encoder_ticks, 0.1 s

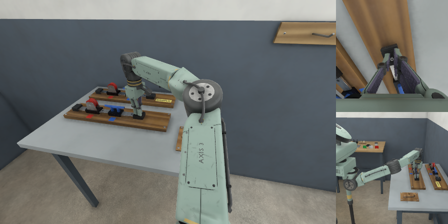R joints -5 113 -99 65 -65 92 164, 715 388 62, 0 1 -100, -100 10 0, 9. Torso joints 581. Base. Camera 237 33 467, 75 31 -58, 38 -93 0
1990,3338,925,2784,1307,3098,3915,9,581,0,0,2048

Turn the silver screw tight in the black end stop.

1989,3330,937,2779,1295,3106,3796,24,581,0,0,2048
